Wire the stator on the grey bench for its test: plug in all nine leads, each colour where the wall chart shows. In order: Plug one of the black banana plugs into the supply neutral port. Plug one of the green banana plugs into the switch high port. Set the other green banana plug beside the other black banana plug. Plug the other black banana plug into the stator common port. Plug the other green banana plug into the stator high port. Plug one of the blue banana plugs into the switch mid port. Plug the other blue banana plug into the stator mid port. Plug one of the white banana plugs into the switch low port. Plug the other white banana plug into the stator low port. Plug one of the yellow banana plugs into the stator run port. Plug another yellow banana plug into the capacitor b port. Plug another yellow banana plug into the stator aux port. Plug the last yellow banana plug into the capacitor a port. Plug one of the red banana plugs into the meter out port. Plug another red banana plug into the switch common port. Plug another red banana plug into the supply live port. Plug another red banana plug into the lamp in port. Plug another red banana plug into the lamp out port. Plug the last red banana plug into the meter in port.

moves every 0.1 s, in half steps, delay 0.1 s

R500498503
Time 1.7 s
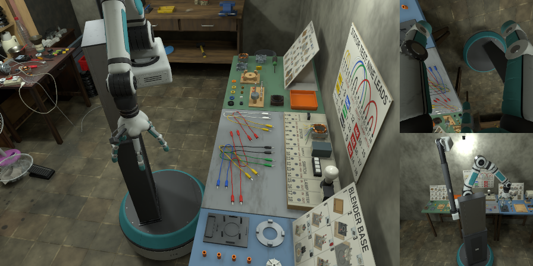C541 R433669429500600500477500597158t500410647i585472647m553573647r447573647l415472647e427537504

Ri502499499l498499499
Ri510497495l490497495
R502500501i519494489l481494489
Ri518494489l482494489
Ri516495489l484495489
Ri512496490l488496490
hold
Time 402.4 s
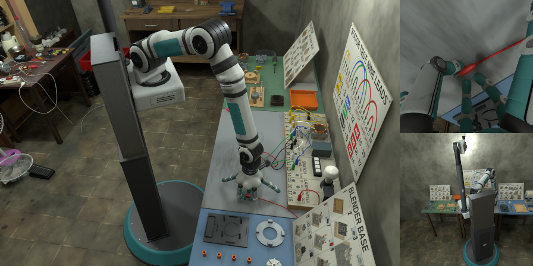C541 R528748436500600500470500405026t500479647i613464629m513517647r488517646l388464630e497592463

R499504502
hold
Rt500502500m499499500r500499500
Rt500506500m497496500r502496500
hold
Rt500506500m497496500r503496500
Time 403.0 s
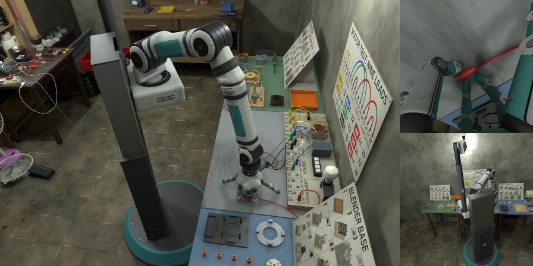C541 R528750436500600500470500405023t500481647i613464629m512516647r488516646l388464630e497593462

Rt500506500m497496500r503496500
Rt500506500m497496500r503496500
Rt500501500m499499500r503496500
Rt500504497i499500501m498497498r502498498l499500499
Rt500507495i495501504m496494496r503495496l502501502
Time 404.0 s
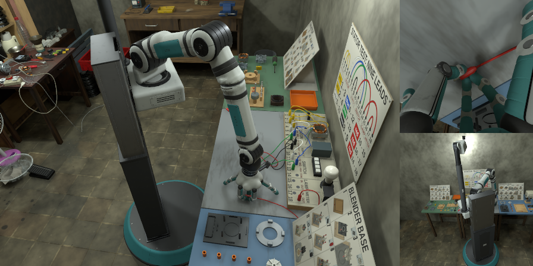C541 R528750436500600500470500405011t500488647i607466634m508512647r492512646l396466636e497593462

Ri494502504r502495497
R496498502i493502504m497494496l502501502
R489498511i493502504l504501502
R477498523i493502504r501495498l505502503
R469498534i495502503m498494497l503501502
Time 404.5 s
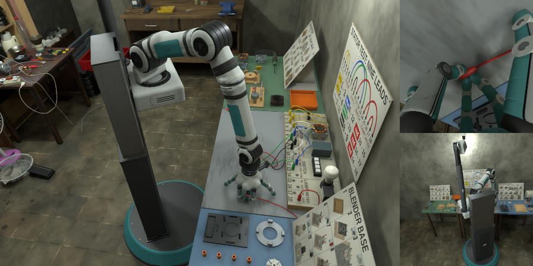C541 R527750437500600500470500405011t500488647i597469641m508512646r492512646l401468641e497593462

R461498541i495501503l503501502
R458498544i495501503
R460498542500504500500l501500500
R462498539500516500500
R463498537500528500500
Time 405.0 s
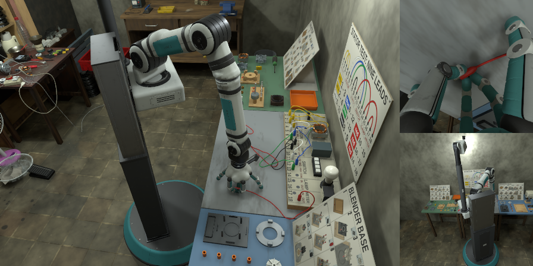C541 R517750447500600500469500405011t500488647i590470645m508512646r492512646l407470644e497589465

R465498539500532500500r501494497l502501501
R466498537500530500500
R472498529500522500500
R478498521500512500500t500506497m499495498r501496498
R489500511502506501500t500502499m500498499r500499499l500500499
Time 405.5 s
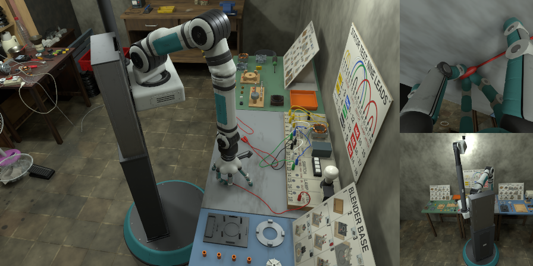C541 R509749456501600500446500416011t500488647i589471645m508512646r492511646l408470644e496586466

Rt500499500m500501500r500501500l499499499
R499498502500500500500
Rt500499500m501501500r499501500
Rt500499500m501501500l499500500
Rt500497500m502502500r498502500
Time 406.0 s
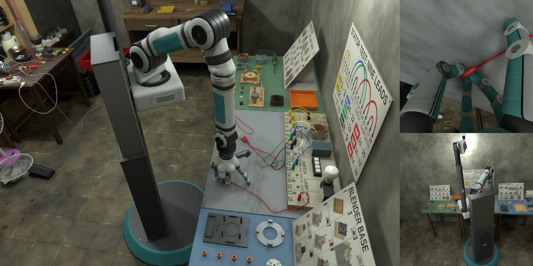C541 R507749458500600500443500418014t500486647i589471645m508513647r492513646l408470643e496586467

Rt500492499i508498496m504505500r496505500l493498496
Rt500493499i513496492l488496492
Ri518494488m503503500l487496491
Ri515495489r499501501l488496491
Ri512496491l491497493
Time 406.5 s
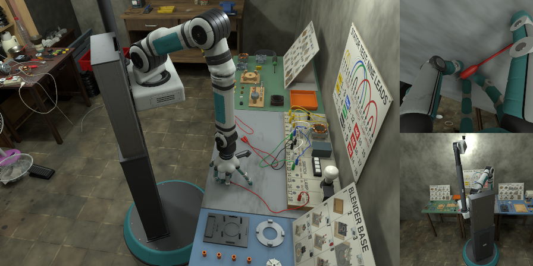C541 R507749458500600500443500418027t500479646i600467639m512517646r488517646l397467637e496586467

Rl493498495
Ri504499496
hold
Ri501500499l499500499
Rl498499498
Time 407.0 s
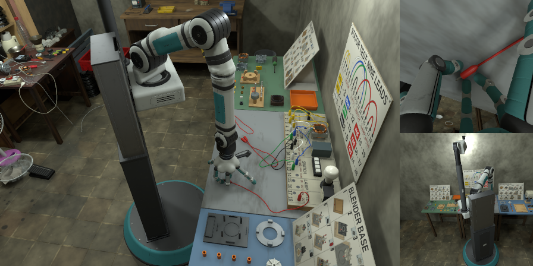C541 R507749458500600500443500418027t500478646i611464630m513518646r488518647l389464631e496586467

R498498499t500498500m501501500r498502500
R498490499t500496500m503503500r497504500
R499480502l499500499
R499472502500498500500m502503500r498502500
R499468502500494500500
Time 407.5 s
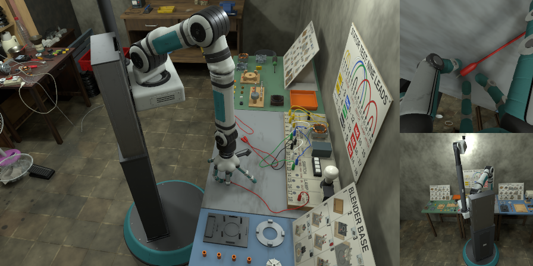C541 R507747458500600500444500417034t500475646i612463629m515520646r485521647l387463629e496584467

R497474500502482501500
R497484500502468501500
R500490500503456502500
R499490502503448502500
R500488500504444501500
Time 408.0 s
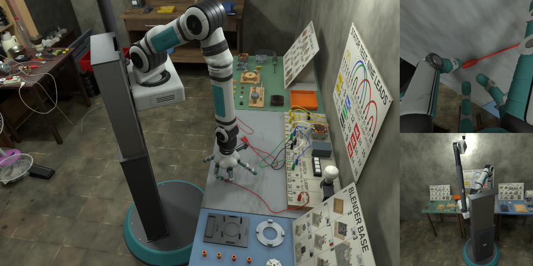C541 R507742458498600502469501405036t500474646i612463629m515521646r485521647l387464629e493579469

R499486502506442502500
R498486499505440504500
R498488499503438502500
R501488498504440501500
R500488497506440502500
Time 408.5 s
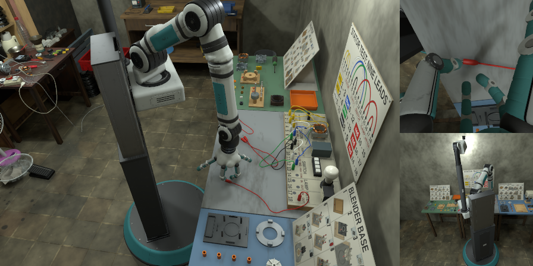C541 R507739458495600504525505403036t500474646i612463629m515521646r485521647l387464629e492577470

R499494494506440502500
R501502493507442501500
R501506496507446501500
R500508497507452501500
R500508497506462499500
